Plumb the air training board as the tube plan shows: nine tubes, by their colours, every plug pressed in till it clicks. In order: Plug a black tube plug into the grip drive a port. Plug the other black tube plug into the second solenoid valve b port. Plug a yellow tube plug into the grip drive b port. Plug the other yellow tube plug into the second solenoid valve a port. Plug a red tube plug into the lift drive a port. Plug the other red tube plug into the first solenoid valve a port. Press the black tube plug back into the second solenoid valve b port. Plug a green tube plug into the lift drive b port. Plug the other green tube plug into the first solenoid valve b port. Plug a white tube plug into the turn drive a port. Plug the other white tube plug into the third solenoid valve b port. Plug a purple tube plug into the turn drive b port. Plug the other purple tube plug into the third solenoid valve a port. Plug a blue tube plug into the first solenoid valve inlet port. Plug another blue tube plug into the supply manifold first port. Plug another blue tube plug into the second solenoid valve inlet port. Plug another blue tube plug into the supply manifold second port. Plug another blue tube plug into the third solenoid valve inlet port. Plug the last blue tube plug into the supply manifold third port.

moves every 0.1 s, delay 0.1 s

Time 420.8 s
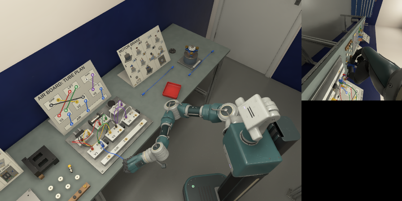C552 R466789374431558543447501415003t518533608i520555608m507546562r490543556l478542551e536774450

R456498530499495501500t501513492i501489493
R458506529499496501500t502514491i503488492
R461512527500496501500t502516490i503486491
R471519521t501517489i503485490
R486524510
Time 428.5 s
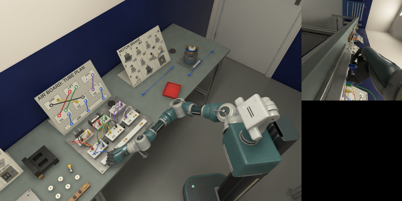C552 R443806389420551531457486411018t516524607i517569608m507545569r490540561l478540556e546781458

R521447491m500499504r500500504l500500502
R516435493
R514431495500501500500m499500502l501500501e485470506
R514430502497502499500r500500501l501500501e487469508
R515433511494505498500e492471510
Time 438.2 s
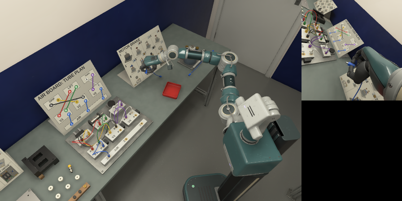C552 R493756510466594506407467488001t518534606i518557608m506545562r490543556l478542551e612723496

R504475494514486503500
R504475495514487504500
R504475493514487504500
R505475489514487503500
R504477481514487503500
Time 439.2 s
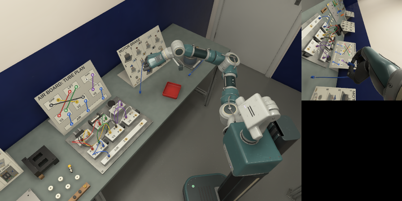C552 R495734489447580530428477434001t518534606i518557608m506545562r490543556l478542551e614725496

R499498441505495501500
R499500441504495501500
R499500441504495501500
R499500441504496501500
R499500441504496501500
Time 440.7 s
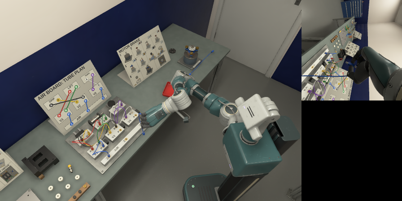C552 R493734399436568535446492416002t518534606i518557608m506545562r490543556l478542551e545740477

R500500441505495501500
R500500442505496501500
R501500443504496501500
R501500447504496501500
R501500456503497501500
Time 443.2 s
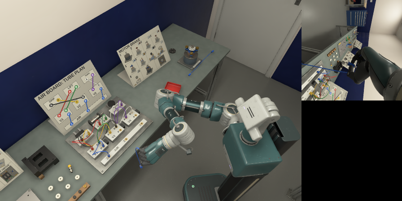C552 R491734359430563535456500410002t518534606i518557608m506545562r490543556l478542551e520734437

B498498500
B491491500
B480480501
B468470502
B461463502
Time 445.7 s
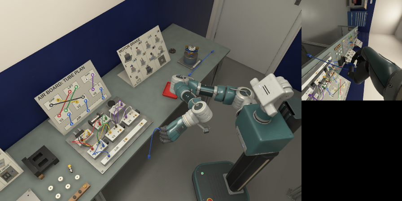C552 R514734385430563534456500410002t518534606i519557608m506545562r490543556l478542551e542734463

hold
hold
R501514500
R501530501501500501500
R501545502501500502500
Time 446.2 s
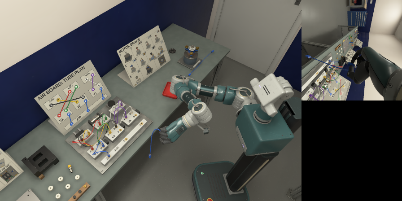C552 R514737385430563534456500410002t518534606i519557608m506545562r490543556l478542551e542736463

R501552502501500503500
R500556502501500503500
R498556504501500502500
R492554509501500502500e515529521
R484551515501500502500e517521526
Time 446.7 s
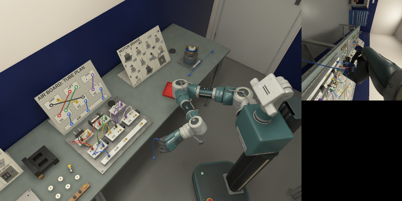C552 R513764387428560535456500410002t518534606i519557608m506545562r490543556l478542551e546752470

R474543522501500502500t500506498e519514530
R467534527e520509531
R462522531t500507497i501490494e520503531
R459515534t501509496i502489493
R457510535t501511495i502488492
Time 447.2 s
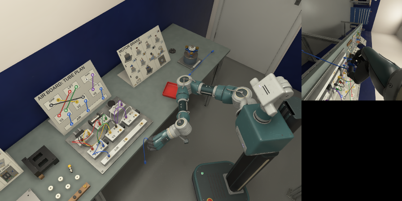C552 R496783401427558536456500410002t518534606i519556608m506545562r490543556l478542551e555759484

R457508534t501512494i501487491
R457507534t502514492i498487490
R457507534i501486490
R457507535
R457507534
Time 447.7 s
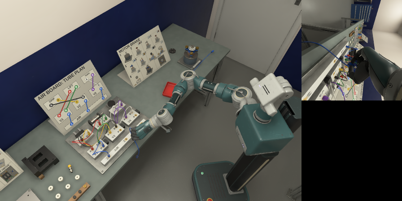C552 R473788419427558536456500410001t518534606i519556608m506545562r490543556l478542551e561757493

R458509533e498494500
R462512530e496496497
R472516523e496499496
R483520514e497505495
R493514506t501512494i503487491
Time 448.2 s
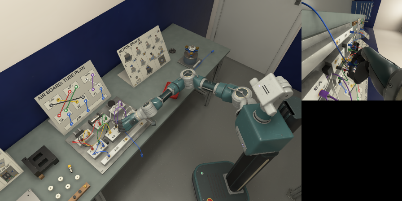C552 R454795434427558536456500410001t518534606i519556608m506545562r490543556l478542551e560754493

Rt501507497i502491494r500501499
R501499499501500501500t500505498i501493495
hold
hold
Ri502493495
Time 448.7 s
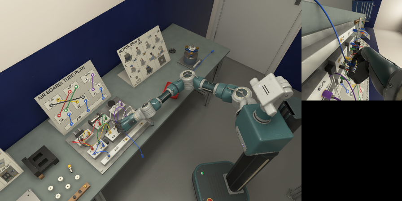C552 R453797435426557536456500410001t518534606i519556608m506545562r490543556l478542550e560756492

hold
hold
hold
hold
R502500499
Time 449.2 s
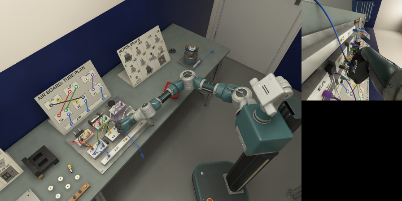C552 R453797435426557536456500410001t518534606i520556608m506545562r490543556l478542550e560756492

hold
hold
hold
R499505500500500502500
R496510500501500505500
R496514499501500505500
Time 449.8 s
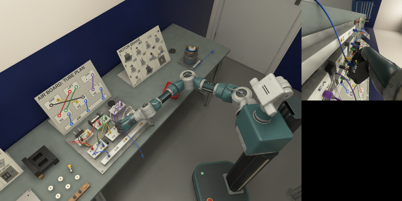C552 R452798435426557536456500410001t518534606i520556608m506545562r490543556l478542550e560757492

R497512500501500504500
R499509500
R501507499
R502505499500500501500
R502504499
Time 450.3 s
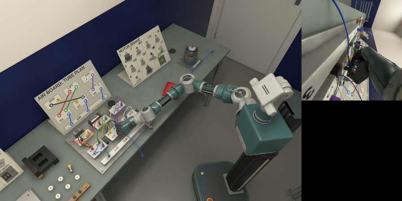C552 R451804435423552537456498410001t518534606i520556608m506545562r490543556l478542550e561762490

R503503499t501508496i501492496
R504502498t501510495i501490495
R506501497t501511495i501489494
R507501497t502513493i502487492
R507501497t503515492i503485491
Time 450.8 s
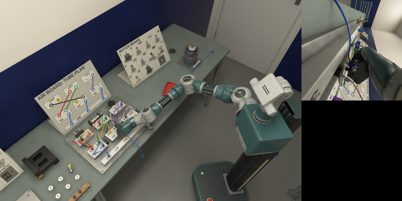C552 R451805435422551537456498410001t517534606i519556609m506545562r490543556l478542550e561764490

R506502496t503516491i504484489
R506502496i504483489
R505503496
R505503497
hold
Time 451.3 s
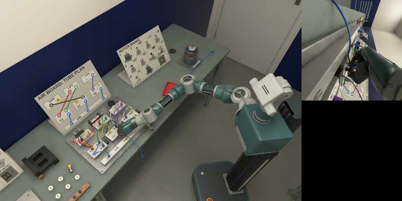C552 R452804435422551537456498410001t516535607i518557609m506545562r490543556l478542550e562764491

hold
hold
Rt504518489i505481487
R505504498499500500500t504520488i505480485
R505505498498500500500i505479485
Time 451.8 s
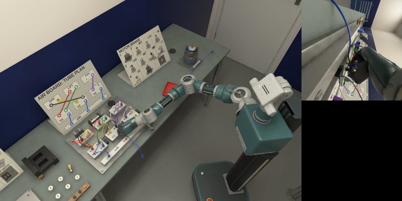C552 R452805435422551537456497410001t516535607i518557610m506545562r490543556l478542550e562764491

R505507498t504520487
R505509498499500499500
R505510497499500500500
R505511498499500500500
R505512498499499499500
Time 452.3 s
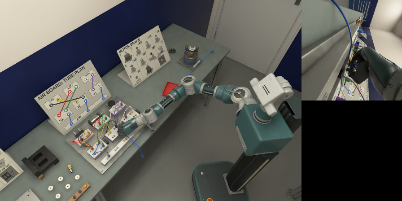C552 R453806434421550536456494411000t514536607i518557610m506545562r490543556l478542550e563766491

R504513499499499499500
R504514499
hold
hold
R504507498
R504504498
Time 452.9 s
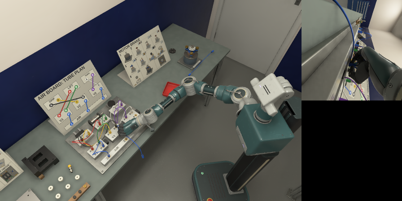C552 R453807434421550534456493410000t513536607i518557610m506545562r490543556l478542550e564768491

R504503498
hold
hold
R503501499t506518489i504481486m500500501r500499501l500500501
R502499499t505508495i502493492m500499505r500498504l501498502
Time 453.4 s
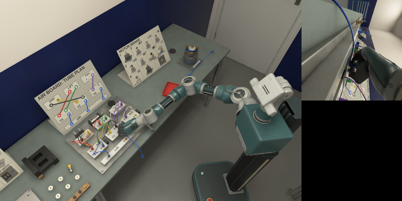C552 R453807434421551534456493410000t513536607i518557610m506545562r490543556l478542550e564767491

R501499499t503494499i499507497m500498508r500498507l501498504
Rt502490501i498512498m500500506r500498508l500498505
Rt502489502i499512499m500500503l500499504
Rt501493501i499509500m500500505r500499503
Ri499505500r500500502l500500502
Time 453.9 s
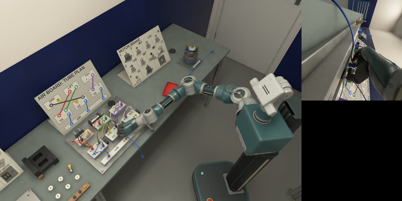C552 R453807434421551534457493410016t517526607i517569607m506544570r490540565l479539556e563767491

R503498499t500500499
R514493494l500500502
R526485487501501501500
R534470481503505502500i500497500
R537459476506508504500
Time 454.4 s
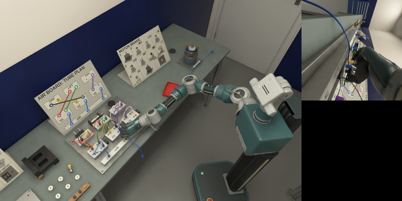C552 R460803431421550536456494411018t517525606i517573607m506543575r490540566l478539559e565767493

R544461471507509504500e494497495
R551472467506509503500i500499500e492502490
R557491466504506502500e495511487
R561508466503504501500e499520485
R562519466502502501500e501526481
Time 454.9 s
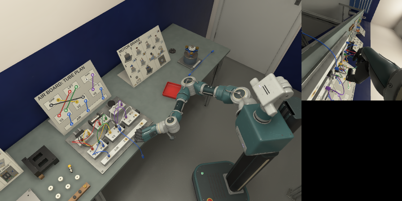C552 R485790417424543549445499417016t517525606i517570607m506543575r490540566l478539559e564768491

R559525467502502501500e502530478
R553537470e505533476
R545548474e511535477
R533558480501501500500e515533481
R522564486e517529485
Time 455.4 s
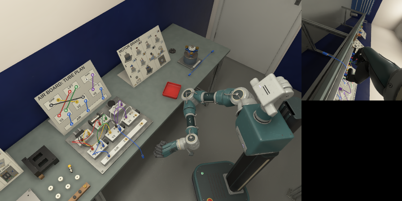C552 R511808402425541552443500418016t517525606i517569607m506543575r490540566l478539559e566784480

R514566490e516524488
R510563493e515521489
R507551495e512516491
R506537496e508511493
R503520498
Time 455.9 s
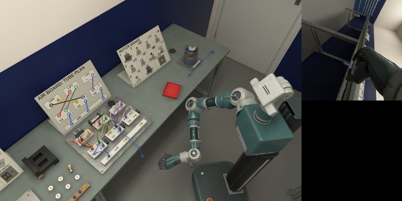C552 R517838398426541553442500418016t517525606i517569607m506543575r490540566l478539559e574796473

R502507499
hold
hold
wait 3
R500500500
hold
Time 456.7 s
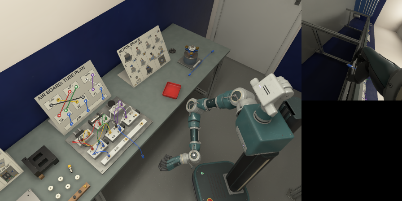C552 R518841398426541553442500418016t517525606i517569607m506543575r490540566l478539559e575798472

hold
hold
R487499501499502498500
R472499503497505495500
R457498505495509492500
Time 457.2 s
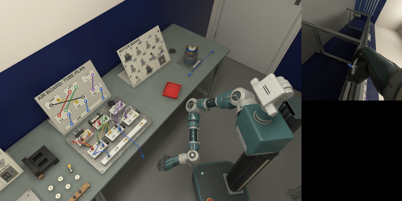C552 R514841399427543554441500419016t517525606i517569607m506543575r490540566l478539559e574797472

R452498507494510490500e482489490
R453498509495509491500e482487491
R459499511496507493500e485489493
R471501512497504496500
R481502512
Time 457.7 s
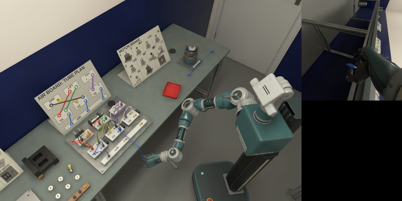C552 R492842404443557560429504429016t517525606i517569607m506543575r490540566l478539559e567792467

R488502511
R492502509500500500500
R496501505
hold
R500500500
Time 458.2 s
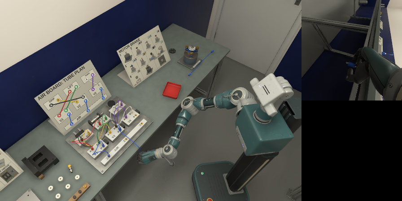C552 R486843408444558559429504430016t517525606i517569607m506543575r490540566l478539559e566791468

hold
hold
hold
hold
Rt500504500i500495500
hold
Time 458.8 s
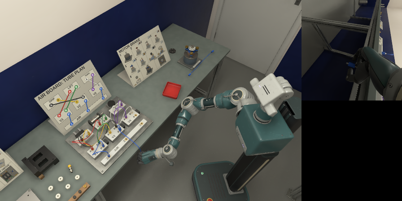C552 R486843408444558559429504429016t517525606i517569607m506543575r490540566l478539559e566791468

Ri500495500
Rt500502500i500495500
Rt500502500i500495500
Rt500502500i500495500
Rt501503500i501495500
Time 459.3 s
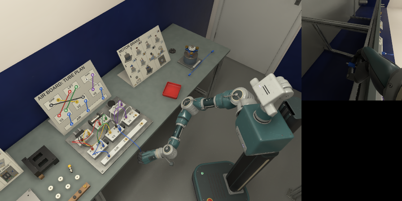C552 R486843408444558559429504429008t517530606i518562608m507543575r490540566l478539559e566791468

Rt501503500i501495500
Rt500504500i500495500
Rt500500499i500499500
Rt500506496i501494496m500500498r500500498l501500499
Rt501513493i502488492m500500497r500500497l501501498
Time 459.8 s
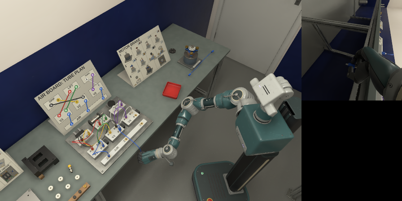C552 R486843408444558559429504429003t517532607i518557609m507543575r490540566l478539559e566791468

Rt502517492i503485491m500500497l501501497
Rt502516491m500500497r500500497
Rm500500497r500500497l500500498
Rt503517490i501485490m500500497r500500497l500500498
R507497495m500500497r500500497l500500498
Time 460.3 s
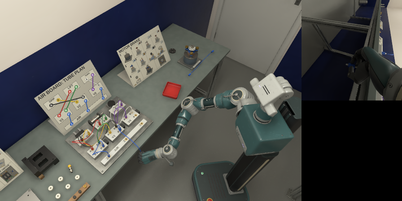C552 R486843408444558559429504429001t516533607i520556608m507543570r490540562l479540556e566791468

R516492487
R524483480500499500500m500500497r500501497l500501498
R526471478500498500500t502513493i502488493m500500497l500501498
R520460482500497500500t502508495i501492495m500500497r499501498l500501498e493491503
R510451490500495501500t502510494i502490494m500501498r499501498e489484508
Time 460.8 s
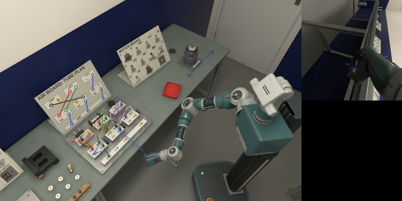C552 R494837402443558558430503428002t516533608i518556608m507544565r491541558l479541552e566792468

R502446496500494501500t502512493i503489493l500501499e488479512
R499444497500493500500t502514492i503488492m500501499r500501499
R498444497499493500500t502515491i503486491r500502499
R497444498499493501500
R492446502500493501500t501511494i502490495
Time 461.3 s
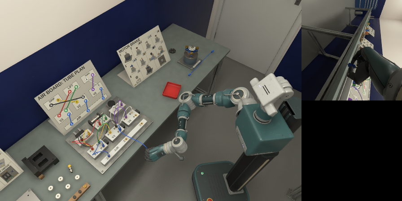C552 R496810398437558551439502421002t517533608i518556608m507545563r490542556l478542551e560782473

R484450508500493501500t501509495i502492496e490470516
R474461516499493500500
R465475524499493500500
R459488529500494501500i501491495
R456498531500495501500t501511494i501490494
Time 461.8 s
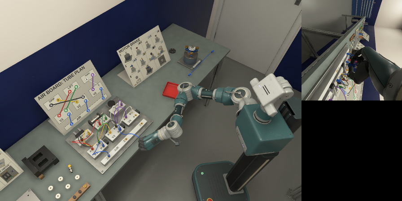C552 R485788404430558542449501414002t517533607i520556609m507545563r490543556l478542551e557768482

R458506530499496501500t501513493i501488493
R461512528499496501500t502514492i501487492
R472518521t502515491i501486491
R486524510t503517490i503484489
R498523501
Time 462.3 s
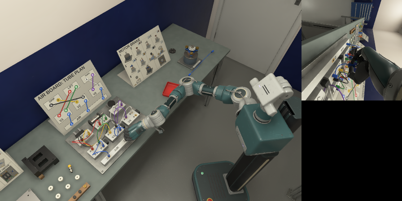C552 R464791419427557536455500410002t516533608i519556609m507545563r490543556l478542551e560765488

Rt502513492i502488492
R502502499t502508495i502492495
hold
hold
Ri500491495
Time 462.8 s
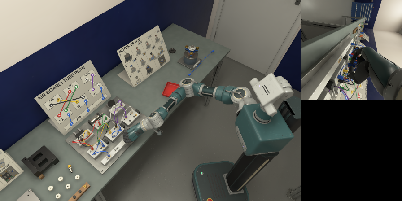C552 R463797419427557536456500410002t516533607i520556609m507545563r490543556l478542551e561768487

Rt502509495
hold
hold
R501503499499499501500t501509495
R501507498497499502500
